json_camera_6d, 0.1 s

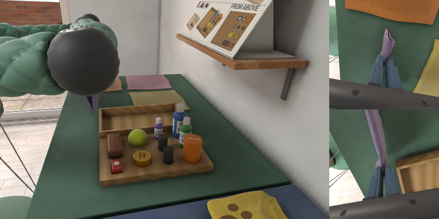R -295 -102 913, -4 90 43, 98 -5 20, 6. L -329 -180 1070, -4 90 44, 98 -5 19, 7. Base. Camera 460, 4 -90 -44
{"right": {"position": [-0.295, -0.102, 0.913], "rotation": [-0.196, -0.432, 0.880, 0.980, -0.046, 0.196], "gripper": 0.006}, "left": {"position": [-0.329, -0.180, 1.070], "rotation": [-0.196, -0.434, 0.879, 0.980, -0.049, 0.194], "gripper": 0.007}, "base": [0.000, 0.000, 0.000]}

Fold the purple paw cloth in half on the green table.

{"right": {"position": [-0.295, -0.102, 0.913], "rotation": [-0.196, -0.432, 0.880, 0.979, -0.046, 0.196], "gripper": 0.007}, "left": {"position": [-0.329, -0.180, 1.070], "rotation": [-0.196, -0.435, 0.879, 0.980, -0.049, 0.194], "gripper": 0.008}, "base": [0.000, 0.000, 0.000]}
